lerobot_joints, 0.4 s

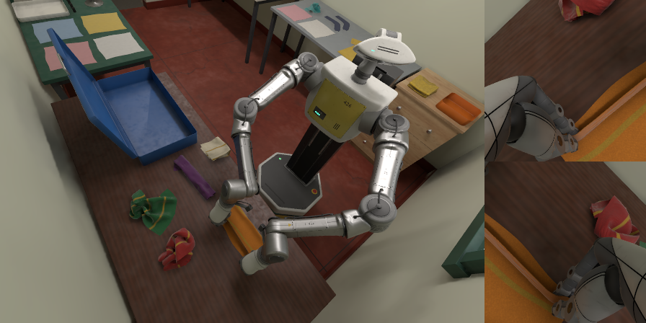R joints 78 17 -82 60 67 -65 60, 761 19 806, -31 -2 -95, 95 7 -31, 0, tips 17 39 135, 25 53 135, 7 55 135, -11 44 66. L joints 78 42 -92 69 83 -51 36, 783 226 807, -30 6 -95, -93 19 30, 0, tips 17 -43 135, 26 -54 136, 7 -55 136, -11 -44 66. Torso joints 678. Base. Camera 1001 211 1776, -44 -32 -84, -74 66 14
{"right_j1.pos": 77.9, "right_j2.pos": 17.4, "right_j3.pos": -81.9, "right_j4.pos": 60.5, "right_j5.pos": 67.3, "right_j6.pos": -65.5, "right_j7.pos": 59.9, "right_grip.pos": 0, "right_thumb_x.pos": 16.5, "right_thumb_y.pos": 38.6, "right_thumb_z.pos": 134.8, "right_index_x.pos": 24.8, "right_index_y.pos": 53.0, "right_index_z.pos": 135.3, "right_middle_x.pos": 6.7, "right_middle_y.pos": 55.3, "right_middle_z.pos": 134.8, "right_ring_x.pos": -10.7, "right_ring_y.pos": 44.2, "right_ring_z.pos": 66.1, "left_j1.pos": 78.1, "left_j2.pos": 42.1, "left_j3.pos": -92.5, "left_j4.pos": 69.2, "left_j5.pos": 82.9, "left_j6.pos": -51.0, "left_j7.pos": 36.2, "left_grip.pos": 0, "left_thumb_x.pos": 17.1, "left_thumb_y.pos": -42.7, "left_thumb_z.pos": 135.2, "left_index_x.pos": 26.2, "left_index_y.pos": -54.3, "left_index_z.pos": 135.8, "left_middle_x.pos": 7.0, "left_middle_y.pos": -55.0, "left_middle_z.pos": 135.7, "left_ring_x.pos": -10.8, "left_ring_y.pos": -44.5, "left_ring_z.pos": 66.3, "t1.pos": 678.4, "forward.pos": 0.0, "left.pos": 0.0, "turn_left.pos": 0.0}

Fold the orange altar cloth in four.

{"right_j1.pos": 77.0, "right_j2.pos": 19.2, "right_j3.pos": -82.8, "right_j4.pos": 64.8, "right_j5.pos": 62.0, "right_j6.pos": -63.7, "right_j7.pos": 64.5, "right_grip.pos": 8, "right_thumb_x.pos": 16.3, "right_thumb_y.pos": 37.1, "right_thumb_z.pos": 134.5, "right_index_x.pos": 25.7, "right_index_y.pos": 64.2, "right_index_z.pos": 135.2, "right_middle_x.pos": 6.7, "right_middle_y.pos": 63.7, "right_middle_z.pos": 135.2, "right_ring_x.pos": -10.8, "right_ring_y.pos": 43.5, "right_ring_z.pos": 70.9, "left_j1.pos": 77.4, "left_j2.pos": 44.1, "left_j3.pos": -92.8, "left_j4.pos": 73.1, "left_j5.pos": 77.7, "left_j6.pos": -47.2, "left_j7.pos": 41.0, "left_grip.pos": 2, "left_thumb_x.pos": 16.8, "left_thumb_y.pos": -40.8, "left_thumb_z.pos": 134.3, "left_index_x.pos": 25.5, "left_index_y.pos": -61.5, "left_index_z.pos": 135.0, "left_middle_x.pos": 7.0, "left_middle_y.pos": -60.6, "left_middle_z.pos": 135.2, "left_ring_x.pos": -10.8, "left_ring_y.pos": -43.7, "left_ring_z.pos": 71.1, "t1.pos": 678.4, "forward.pos": 0.0, "left.pos": 0.0, "turn_left.pos": 0.0}
